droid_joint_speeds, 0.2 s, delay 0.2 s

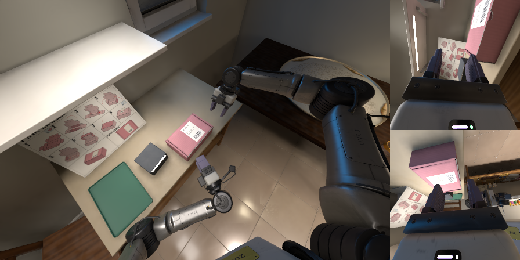R joints 88 50 -101 86 114 -75 -89, 543 -278 968, -20 35 -92, -87 -49 0, 50. L joints 22 -1 -86 104 -70 -98 -15, 353 -104 923, 99 11 0, 0 0 -100, 50. Torso joints 358. Base. Head -22 61. Camera 220 -24 1489, 44 -18 -88, -37 -93 0

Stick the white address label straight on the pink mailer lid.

done
